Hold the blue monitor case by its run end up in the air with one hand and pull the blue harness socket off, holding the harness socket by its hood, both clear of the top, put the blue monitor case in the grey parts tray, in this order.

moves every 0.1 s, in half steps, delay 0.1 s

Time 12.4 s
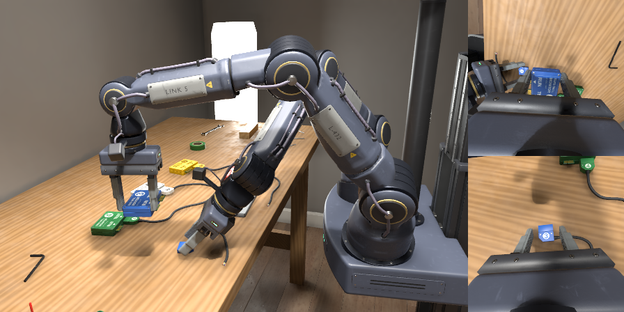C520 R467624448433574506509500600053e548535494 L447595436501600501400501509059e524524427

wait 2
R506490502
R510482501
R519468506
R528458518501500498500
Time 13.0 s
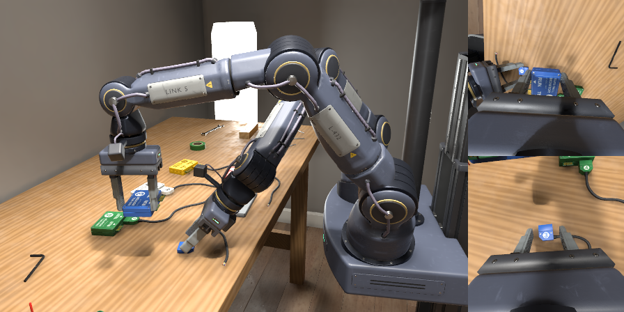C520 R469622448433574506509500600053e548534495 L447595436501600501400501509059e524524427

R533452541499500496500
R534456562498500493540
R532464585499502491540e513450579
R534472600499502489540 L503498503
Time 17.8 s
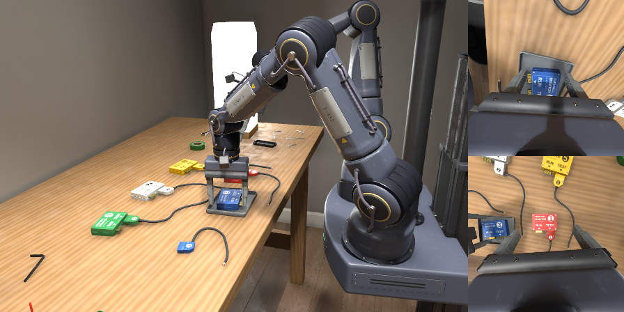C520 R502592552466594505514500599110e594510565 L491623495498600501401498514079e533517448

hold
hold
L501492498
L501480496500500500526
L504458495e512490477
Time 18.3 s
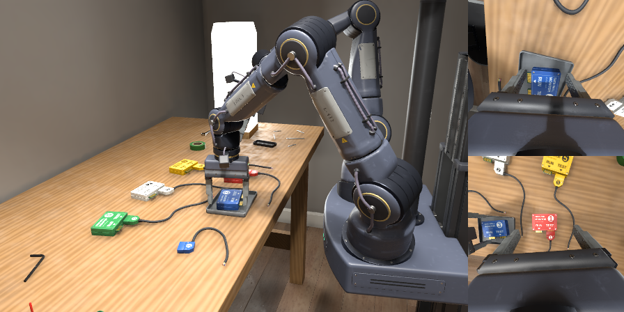C520 R502592552466594505514500599110e594510565 L491623496498600501401498514084e534517448

L508438494
L512420489
L515410488
L513422486
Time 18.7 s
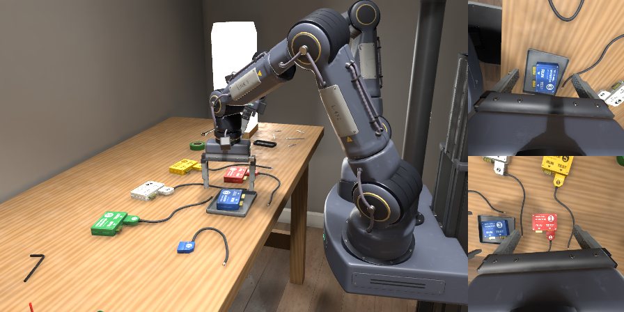C520 R502592552466594505514500599110e594509565 L493609494498600501401498515110e538514442

L510442489
L506466494
L505484497
L503496499
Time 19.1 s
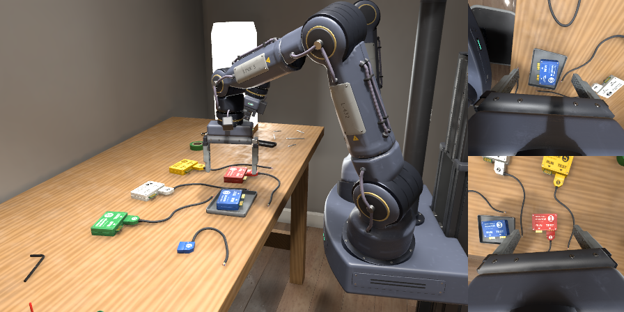C520 R502592552466594505514500599110e593509565 L495599492498600501401498515110e544511437

hold
hold
hold
hold
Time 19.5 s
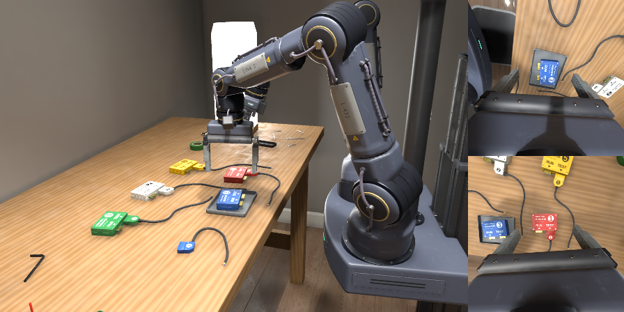C520 R502592552466594505514500599110e593509565 L495598492498600501401498515110e544511437

hold
hold
hold
hold
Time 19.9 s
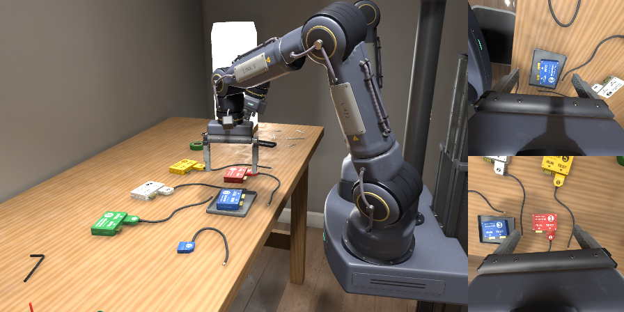C520 R502592552466594505514500599110e593509565 L495598492498600501401498515110e544511437

done
